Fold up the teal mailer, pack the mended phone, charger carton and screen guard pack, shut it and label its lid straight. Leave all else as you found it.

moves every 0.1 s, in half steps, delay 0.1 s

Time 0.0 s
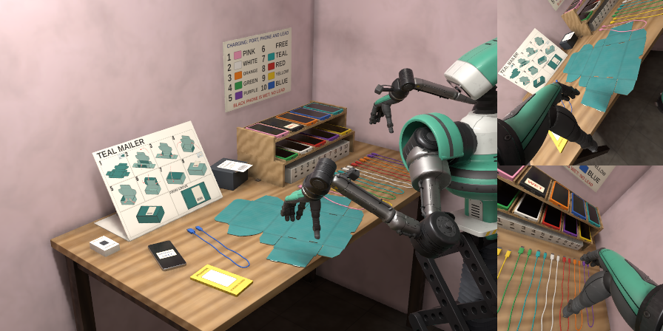C523 R617683772500600501459500591096t515488623i521606624m504606625r487607622l472604602e709661759 L536698603500600500541500409096t515512623i521394624m504394625r487393622l472396602e613690576

hold
R500492500e504482499 L500494500
R502476498e510450496 L500480498e494492503
R502456498e514418489 L502462498e492482501
R502444498502500502500e514406485 L502448498502500502500e490470500
R502440498e511410484 L502442498e487464498
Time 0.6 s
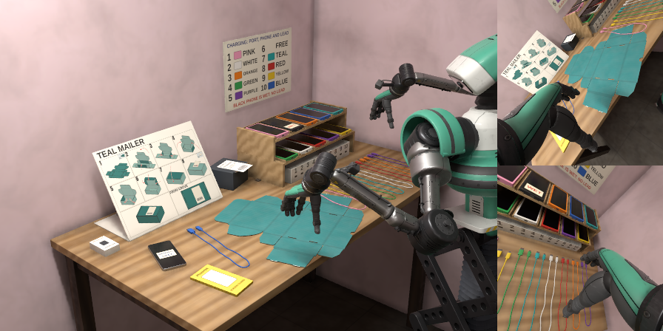C523 R617675772500600501459499591096t515488623i521606624m504606625r487607622l472604602e711647757 L536691603499600500541501409096t515512623i521394624m504394625r487393622l472396602e612687576

R500446500500500500500e507420485 L500444500500500500500e487464498
R498454502e506428485 L500450502e487464498
R498466502e506438487 L498462502e492468499
R500482500498500500500e506448489 L500474502e496476503
Re503470493 L500490502e499488504
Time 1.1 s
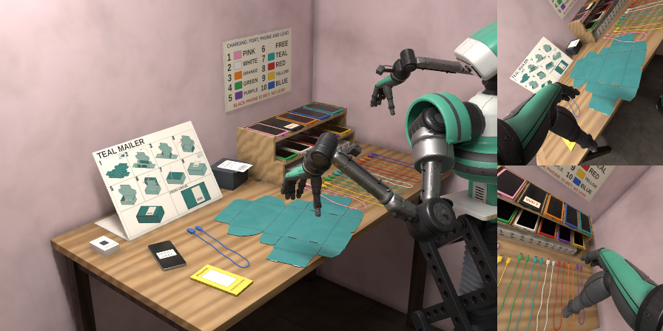C523 R617665772500600501459499591096t515488623i521606624m504606625r487607622l472604602e713630754 L536680603499600500541501409096t515512623i521394624m504394625r487393622l472396602e610679576

R500500502 Le499498504
hold
hold
hold
hold
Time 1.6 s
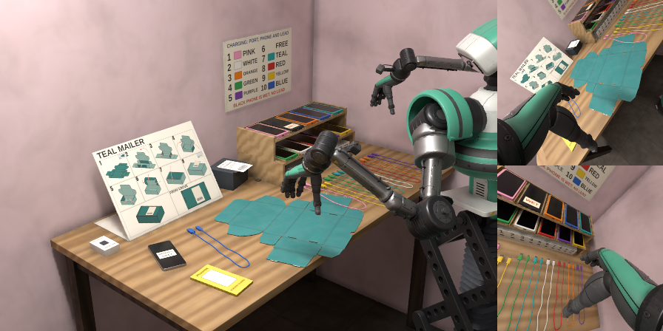C523 R617665773500600501459500591096t515488623i521606624m504606625r487607622l472604602e713628753 L536680604499600500541501409096t515512623i521394624m504394625r487393622l472396602e610679576

R502498498 B500502505
B501505516
B501510529
L496502499500500498500 B501514541
B501518553
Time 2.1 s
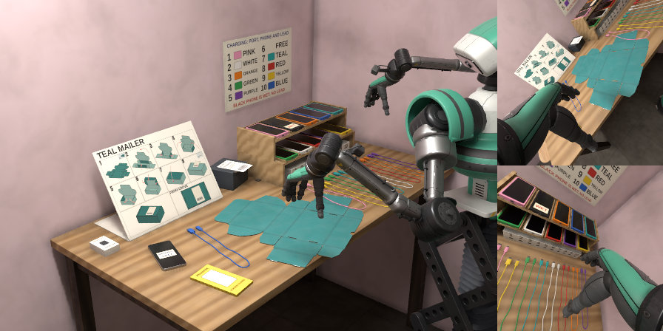C523 R606665767500600500452499588096t515488623i521606624m504606625r487607622l472604602e702629754 L536680593499600500548500412096t515512623i521394624m504394625r487393622l472396602e612679570

B502521563
B502524571
B502526577
B502527582
B502528584
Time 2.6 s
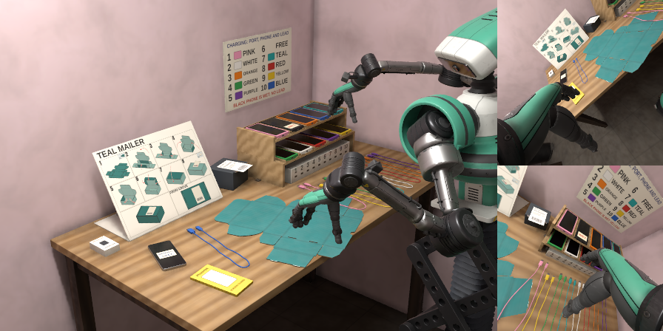C523 R568665741500600500432500574096t515488623i521606624m504606625r487607622l472604602e665629753 L543680555500600500568500426096t515512623i521394624m504394625r487393622l472396602e622678552

B501528584
B501528582
B502526577
B502523570
B502520562
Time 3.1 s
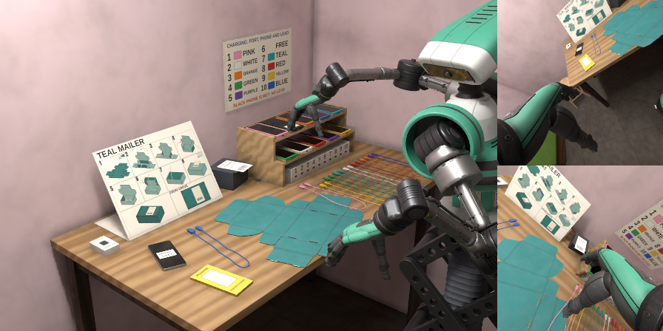C523 R535665702500600501415499552096t515488623i521606624m504606625r487607622l472604602e625628740 L562680516500600500585500448096t515512623i521394624m504394625r487393622l472396602e639679535

B501517552
B501514540
B501510527
B501505514
hold
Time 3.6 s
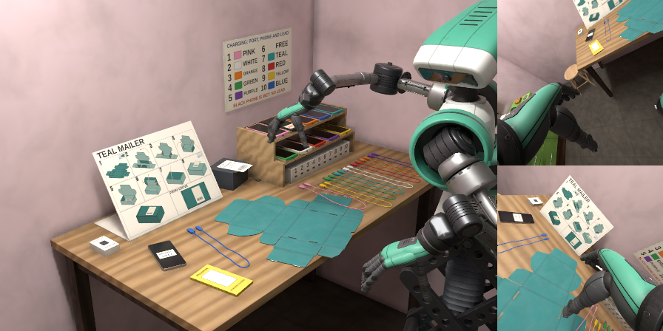C523 R524665681500600501409499541096t515488623i521606624m504606625r487607622l472604602e609628731 L574680500500600500591500459096t515512623i521394624m504394625r487393622l472396602e648679529

hold
hold
hold
hold
L500500498
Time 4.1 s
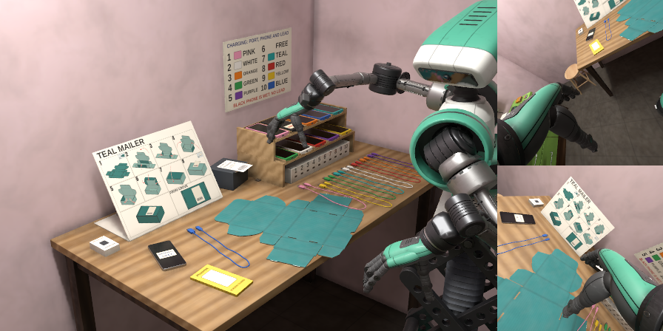C523 R525665682500600501409499541096t515488623i521606624m504606625r487607622l472604602e609628731 L575680501500600500591500459096t515512623i521394624m504394625r487393622l472396602e648678529

hold
hold
hold
R501502494496500499500
R503508483487502498500
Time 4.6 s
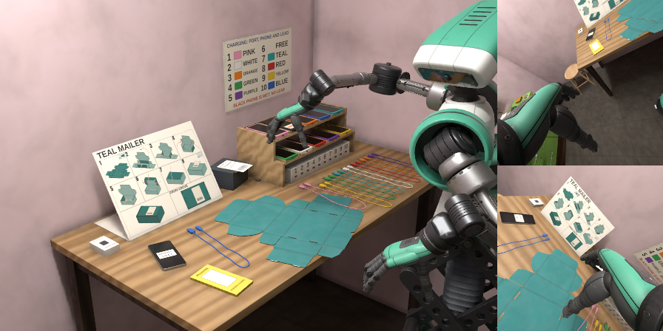C523 R525665682500600500409500541096t515488623i521606624m504606625r487607622l472604602e609629731 L575680501500600500591500459096t515512623i521394624m504394625r487393622l472396602e648678529

R505516469475502496500
R510520454462504494500
R513522437450506492500e501528504
R517520422439510488500e503534506
R521512411426514484500e505544507
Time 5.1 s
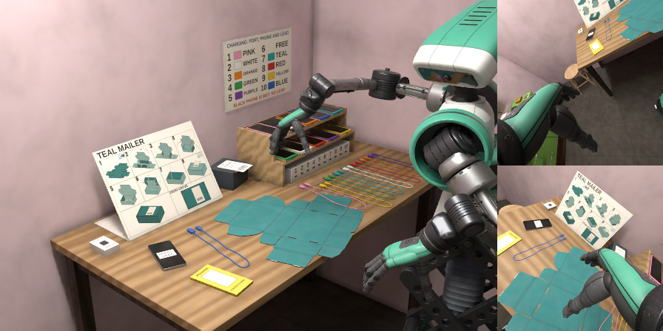C523 R527670667504594466411519542096t515488623i521606624m504606625r487607622l472604602e609635732 L575680501500600500591500459096t515512623i521394624m504394625r487393622l472396602e648678529

R526500402415520478500e507556507
R528482402404526470500e512562508
R526462406394530461500e515568507
R521440419384536451500e521574506
R512420441378540440500e527578503
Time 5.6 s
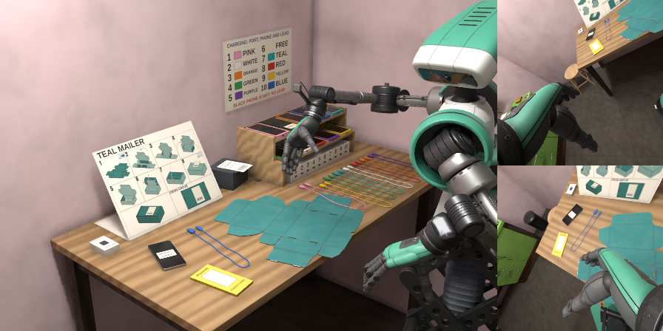C523 R533662641506534406432571522096t515488623i521606624m504606625r487607622l472604602e612650733 L575680501500600500591500459096t515512623i521394624m504394625r487393622l472396602e648679529

R499406472372542429500e533582502
R485398505364544418500e538584499
R469396542359542411500e542584497
R458400572359538415500e543578493
R453414591370536427500e539568489
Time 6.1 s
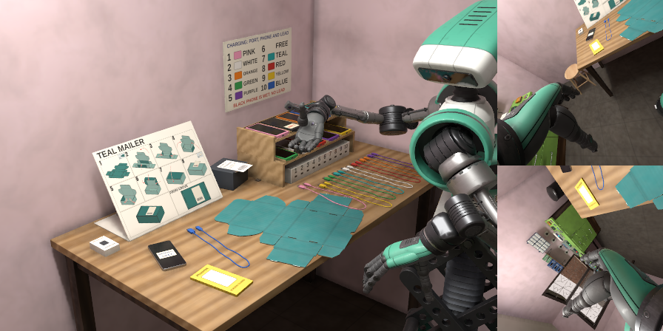C523 R527634645459438433484578439096t515488623i521606624m504606625r487607622l472604602e621669733 L575680501500600500591500459096t515512623i521394624m504394625r487393622l472396602e648678529

R456430601380536439500e534558486
R462450610389534446500
R468474619392532450500
R473500626394532449500
R484530629394532449500
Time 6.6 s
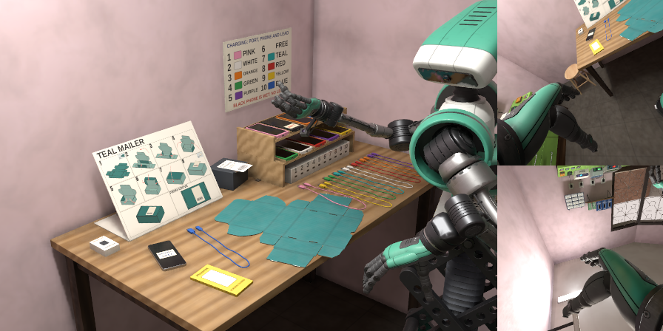C523 R516624676419443517479501402096t515488623i521606624m504606625r487607622l472604602e628681730 L575680501500600500591500459096t515512623i521394624m504394625r487393622l472396602e648678529

R493556625396530449500
R505580613396530451500e535544478
R517596601400530450500
R531610586406532451500e533534480
R542618570410532450500e533532480
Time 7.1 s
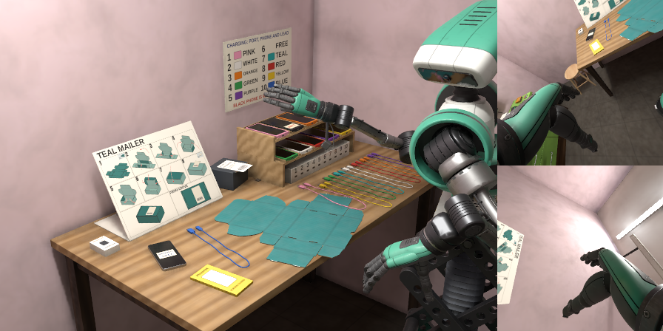C523 R518647705420516558444443439096t515488623i521606624m504606625r487607622l472604602e637690726 L575680501500600500591500459096t515512623i521394624m504394625r487393622l472396602e648678529

R554622554415532452500e531528482
R563620538419532453500e531526482
R571618524425530454500e532524484
R577608513431530455500e532520484
R580600506438530456500e530518487
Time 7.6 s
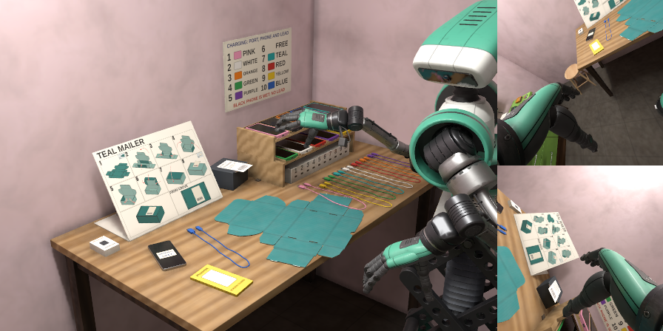C523 R536679714454578542414450498096t515488623i521606624m504606625r487607622l472604602e646697723 L575680501500600500591500459096t515512623i521394624m504394625r487393622l472396602e648678529

R581588498444530459500e528516487
R580578492451526462500e527514489
R575564489459524464500e523512492
R569550488466520469500e519508493
R559540490473518472500e515506493
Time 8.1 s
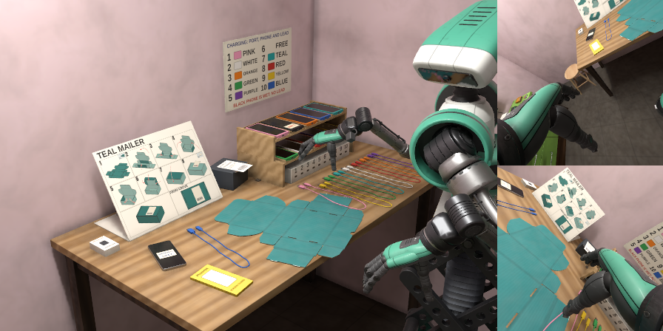C523 R556698711487598512407484532096t515488623i521606624m504606625r487607622l472604602e653700720 L575680501500600500591500459096t515512623i521394624m504394625r487393622l472396602e648679529

R547530492478514477500e513504494
R535520494485510482500e507504495
R523512494490506490500e506502497
R511506496495504495500
hold
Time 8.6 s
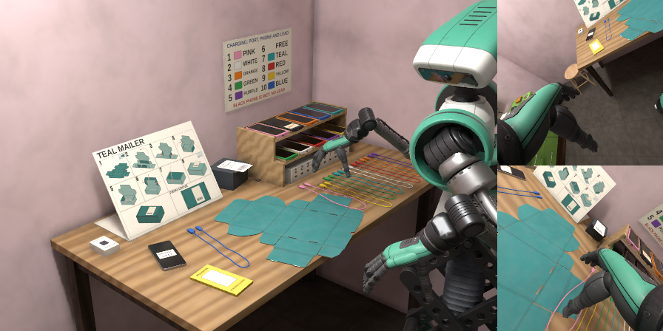C523 R565703708499600500409500541096t515488623i521606624m504606625r487607622l472604602e656701719 L575680501500600500591500459096t515512623i521394624m504394625r487393622l472396602e648678529

hold
R500528500t500502501i500498501m500497500r500497500l500498501 L482510540500506500500t500498501i500502501m500503500r500503500l500502501e519490503
R502556500t500508501i500492501m500492500r500492500l500494503 L465518579500512500500t500492501i500508501m500508500r500509500l500506503e522496508
R502576500502500498500t500511501i500489501m500488500r500488500l500492504 L455524605500516500500t500489501i500511501m500512500r500512500l500508504
R500570502t500512500i500487500m500488500r500488500 L455522605500516500500t500488500i500513500m500512500r500512500
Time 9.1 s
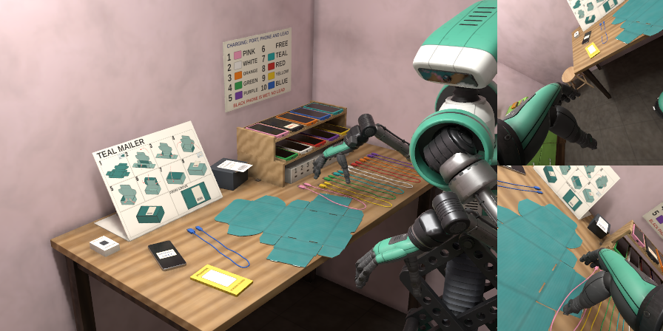C523 R565712708500600500409500541087t515496624i521597626m504598625r488599622l472599605e661702718 L569683513500600500588500453087t515504624i521403626m504402625r487402622l472401605e651678530

R500546500t500512500i500489500m500488500r500488500l501496502 L453524603500518500500t500488500i500511500m500512500r500512500l500505502
Rt500512500i500488500m500488500r500488500l501493503 L454524601502518500500t500488500i500511500m500512500r500512500l501507503
Rt500506500i500497500m500498500r500494500l500490503 L454524601502516502500t500494500i500502500m500502500r500506500l501509503
Rt500516500i500493500m500496500r500496500l500490502 L455524603500516502500t500485500i500507500m500504500r500504500l500509502
Rt500501500i500499500m500499500r500498500l499500500 L455524603500516502500t500499500i500501500m500501500
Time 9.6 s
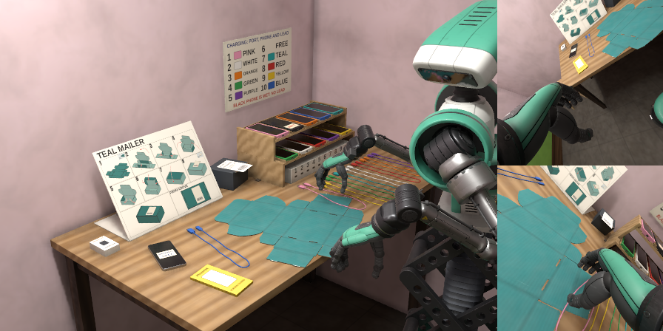C523 R565718708501600501409500541058t515512624i521584626m504586625r488584622l472586610e664702717 L558689539500600500581499441059t515488624i521416626m504414625r488416622l473414610e646681531

Rt500510499i500493499m500495499l500499500 L455524603500516500500t500489499i500507499m500505499e460512491
Rt500496500i500501500m500498500l500498500 L455524603502516500500t500504500i500500499m500502500e450512490
Ri500501500l500498500 L455524603500516502500i500499500e445506487
Rl500499500 L454524601500516502500e440496480
L454524601500516502500
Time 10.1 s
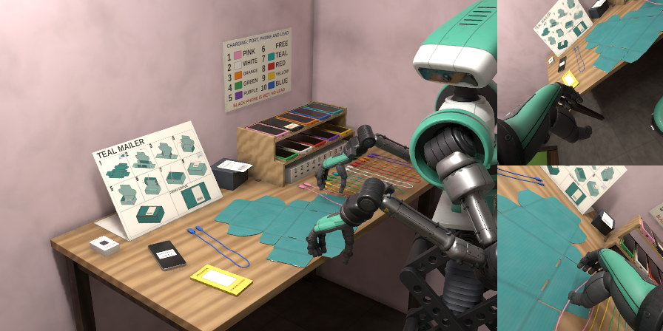C523 R565718708501600501409500541054t515513624i521582625m504582625r488583622l472585609e664702717 L546695565500600499571499430055t515487624i521418625m504418625r488417622l472415609e633683527

Rt500499500 L454524601500516500500
L454524601500516502500
L457524603500516502500
L459524604502516502500
L467524605502514502500
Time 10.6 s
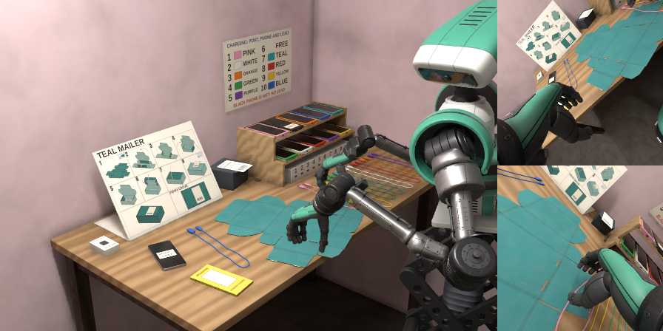C523 R565718708501600501409500541055t515512624i521582625m504582625r488583622l472584610e664702717 L536701591501600499560499420056t515488624i521418625m504418625r488417622l472415609e611678522

L476526608502510502500
L486526608500508502500
L496528606e418494528
L504528607502504502500e435528548
L509530610e447556568
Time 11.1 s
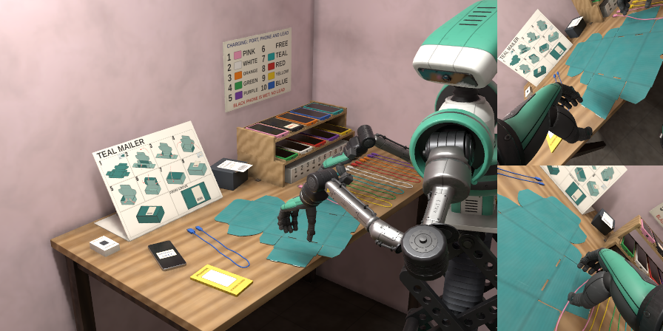C523 R565718708501600501409500541055t515512624i521582625m504582625r488583622l472584610e664702717 L533708617501600499555499416056t515488624i521418625m504418625r488417622l472415609e589675527

L511528610502502502500e455564581
L513528611500502502500e465564589
L515526611500504502500e470560595
L515528611e474552598
L513530611502504500500
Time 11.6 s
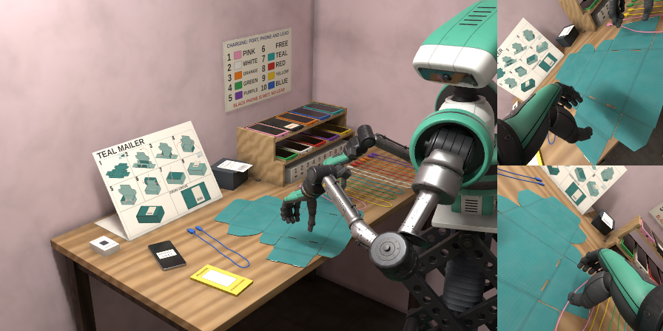C523 R565718708501600501409500541055t515512624i521582625m504582625r488583622l472584610e664703717 L537715645500600499552499415056t515488624i521418625m504418625r488417622l472415609e580690549

L512526604
L508516568
L505506528500500502500
hold
hold
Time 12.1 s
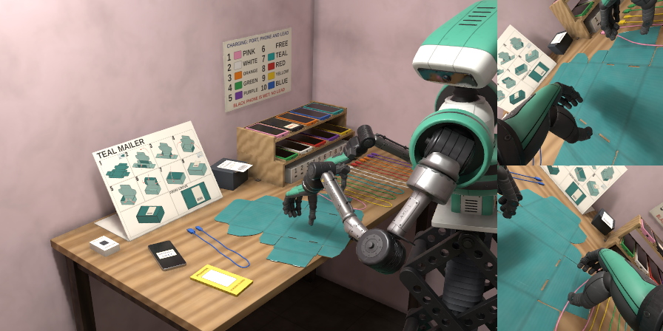C523 R565718709501600501409500541055t515512624i521582625m504582625r488583622l472584610e664702717 L539718660500600500551500414056t515488624i521418625m504418625r488417622l472415609e578694562

hold
hold
R502524502 L506530499
R504546501498500502500 L512558500
R506562501499500504500 L514568498
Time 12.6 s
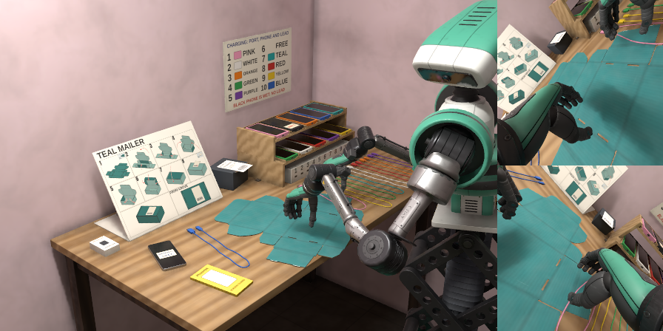C523 R565722709500600500409500541055t515512624i521582625m504582625r488582622l472584610e666703717 L540724660500600500551500414056t515488624i521418625m504418625r488417622l472415609e580695561

R505556503 L510554500502500502500
R503546504 L506540499
R502534502 L502528500
R502524500 L500514498
R500520500
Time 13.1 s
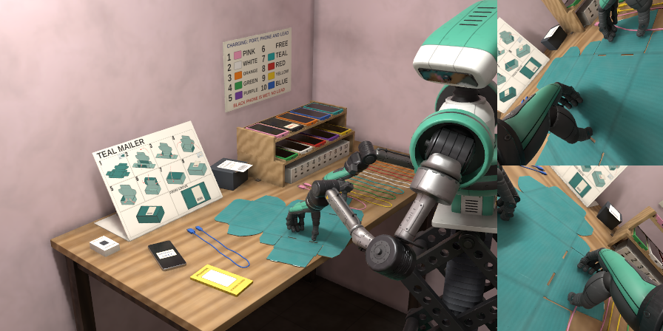C523 R567733709499600500409499541055t515512624i521582625m504582625r488582622l472584610e671703715 L541731660499600501551502414055t515488624i521418625m504418625r488417622l472415609e583697560

R498512500 L500514498
hold
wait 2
R498506500
R499504504
R507504515 Li500501500
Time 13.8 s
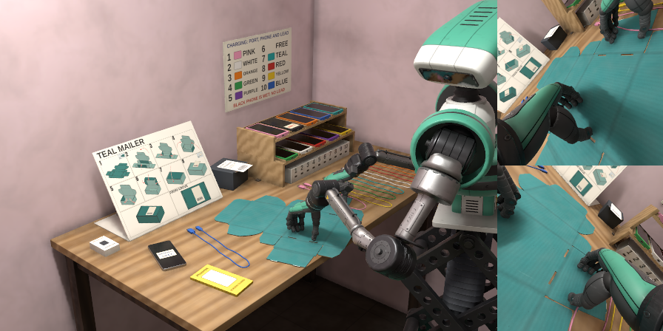C523 R566734709499600500409499541056t515511624i521582625m504582625r488582622l472584610e671703715 L541731660499600501551502414055t515488624i521418625m504418625r488417622l472415609e583697560

R513504530
R519504541
R520504543
R520504543t497500500
R519504541t496500500e530478523 Li500500501m500499501
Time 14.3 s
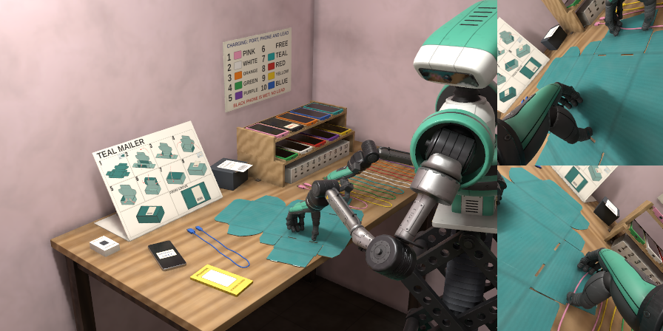C523 R571733717499600500409499541056t517512624i521582625m504582625r488582622l472584610e677700719 L541731660499600501551502414055t515489624i521418625m504419625r488417622l472415609e583697560

R522504543e530478523
R522504543t496500500e530480521
R521506541t497500500
R521506539t496500500 Lm500498500
R524508534
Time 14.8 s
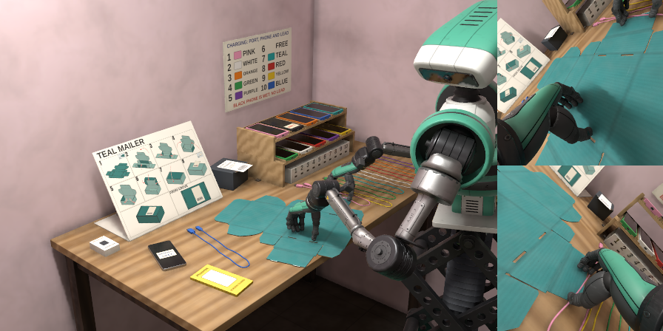C523 R576733727499600500409499541055t516512624i521582625m504582625r488582622l472584610e683696724 L541731660499600502551502414055t515489624i521419626m504419625r488417622l472415609e583697559

R528508532 Lt499499500i500499499
R529510529
R529506527 Lm499499500
R519506517t501499500
Rt502500500
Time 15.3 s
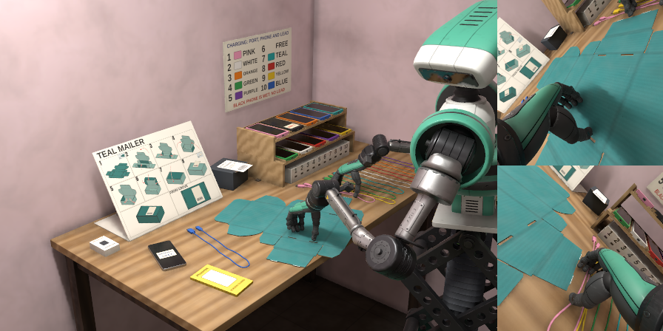C523 R582734733498600500409498541054t514513624i521582625m504582625r488582622l472584610e690691726 L541731660499600501551501414056t515488624i521418625m504417625r488417622l472415609e583697560

R500504502t501498500 Lm500500501
hold
Li500500501
R498490498
R495468493500498500500t500497500
R488452488502490502500t500495500i500504500m500503500r500504500l501503500 L499500496t500498501
R483460485503476504500t500496500 L499478496
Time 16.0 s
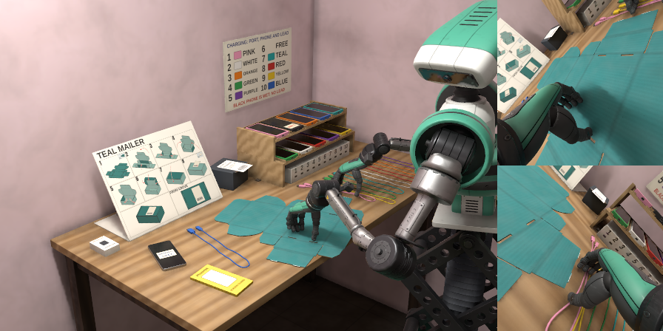C523 R582730733498600500409498540056t515511624i521582625m504582625r488583622l472585610e690690727 L541731660499600502551502414056t515489624i521418626m504418625r488417622l472415609e583697559

R479476485501466504500t500498500i500503500r500503500l500503500 L493460493500508500500t500503500i500497499m500496500r500497500l500496500
R478484488501462506500 L483456487502520502500m500497500
R478486488501462506500 L478468477504532501500i500497500r500497500
R477488486501462506500l500501499 L475476474505536503500t500502500
R477488486501462504500l500502499 L475480472507536503500l500499500
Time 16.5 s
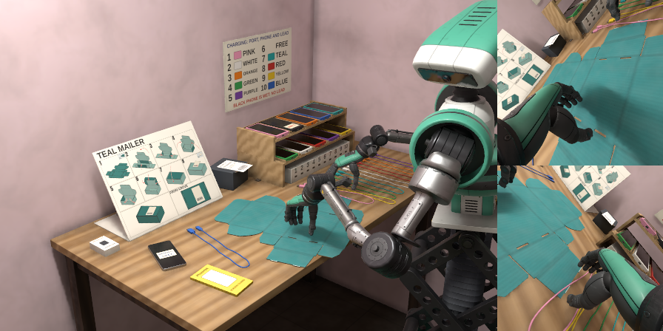C523 R577725729495600501401495512062t515508624i521586625m504585625r488586622l472589609e687685734 L538724657498600503537503407062t515491625i521414625m504414626r488414622l472411609e578691555

R477490486501462504500 L475482472507534503500
R478488488499462506500l499502499 L475482472506534501500l500499499
R480490487499460506500 L475484472504536501500
R478488488501462506500 L473482474507536503500
R477490486501462504500 L475482474507536503500
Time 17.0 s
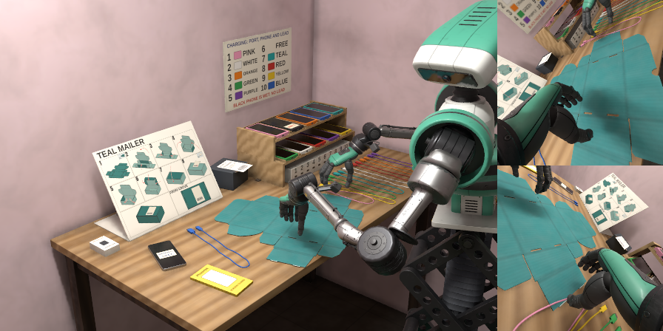C523 R571722726491600499403491478062t515508624i521586625m504585625r488586622l473586610e681681740 L532719650497600508507509401063t515492625i521414626m504414626r488414622l473413610e574685550

R477490486501462504500 L475482472507536503500l499498499
R480490487501462504500 L475482472505536503500
R478488488501462506500 L475484474505536503500
R478490488501462506500 L475484474505536503500
R478490488501462504500 L481486481504528501500
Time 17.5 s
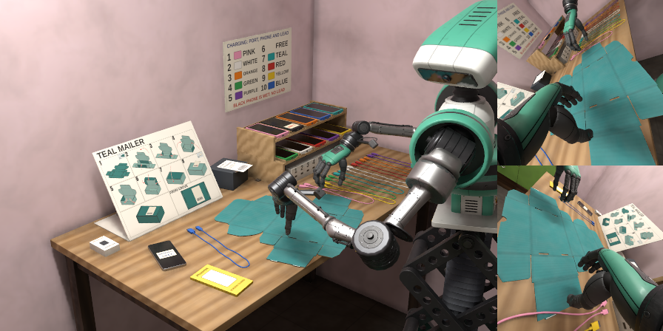C523 R565720722488599496416488448062t515508624i521586625m504585625r488586622l473586610e671682741 L525715643497599514475513404063t515492625i521414626m504414626r488414622l473415610e570682551

R478490488501462504500 L488492490
R478488488501462504500
R478488488501462506500 L500500498500500500500
R478488488501462506500
R477490486501462504500
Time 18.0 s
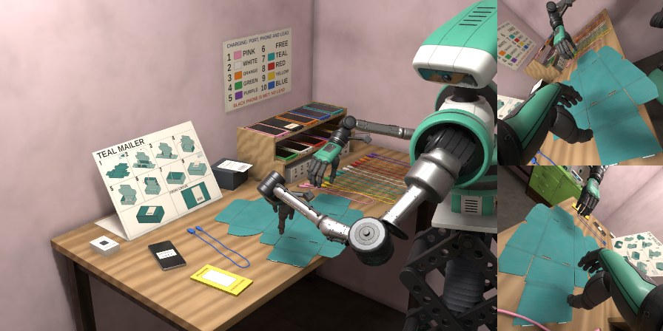C523 R559717719486599493438486423062t515508624i521586625m504585625r488586622l473586610e659683740 L523714642498599516466515407063t515492625i521414626m504414626r488414622l473415610e569681552

R482490489501470504500 L500500500
R491494493500484502500
hold
R502500502500500500500
hold
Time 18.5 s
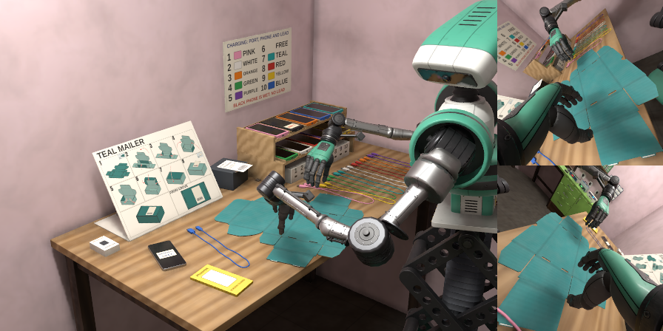C523 R556715717486599490453485413062t515508624i521586625m504585625r488586622l473586610e653683739 L523714642498599516466515407063t515492625i521414626m504414626r488414622l473415610e569681552

R500500500
Ll500499500
Lt500502500i499497500m500505498r500501500
Lt501508500i498491500m500520489r500516496l501507500
Lt501515499i496485499m502538470r501539478l504532494
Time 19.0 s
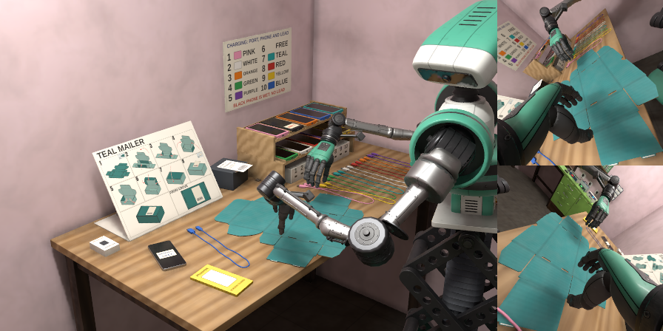C523 R556716717486599490453485413062t515508624i521586625m504585625r488586622l473586610e653683739 L523714642498599516466515407063t515495625i520410626m504423622r488419621l473417611e569681552

Lt500517498i495485498m502534456r502541459l506545473
Lt500513498i497490498m503519463r503526457l505535454
Lr502508471l502513461
Lt500502500m500501493l499499479
Lm500500498l500498493
